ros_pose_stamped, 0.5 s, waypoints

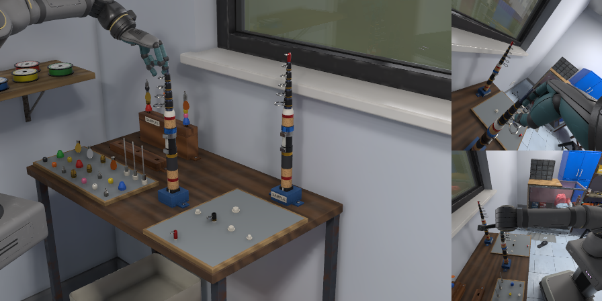R 587 -114 343, 14 -22 -97, -19 -96 19, 10, tips 13 24 105, 13 55 104, 5 37 62. Base. Camera -677 -905 748, 83 41 -38, 43 -90 -2
pose: {position: {x: 0.5869, y: -0.1144, z: 0.3430}, orientation: {x: 0.988, y: -0.088, z: 0.079, w: 0.104}}
gripper: {position: 0.0095}
thumb: {thumb_x: 0.0127, thumb_y: 0.0236, thumb_z: 0.1050}
index: {index_x: 0.0129, index_y: 0.0549, index_z: 0.1040}
middle: {middle_x: 0.0051, middle_y: 0.0367, middle_z: 0.0623}
base: {forward: 0.0000, left: 0.0000, turn_left: 0.000}

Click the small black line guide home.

pose: {position: {x: 0.5836, y: -0.1127, z: 0.3507}, orientation: {x: 0.989, y: -0.088, z: 0.074, w: 0.095}}
gripper: {position: 0.0100}
thumb: {thumb_x: 0.0128, thumb_y: 0.0236, thumb_z: 0.1050}
index: {index_x: 0.0130, index_y: 0.0549, index_z: 0.1060}
middle: {middle_x: 0.0052, middle_y: 0.0370, middle_z: 0.0616}
base: {forward: -0.0001, left: 0.0001, turn_left: 0.000}
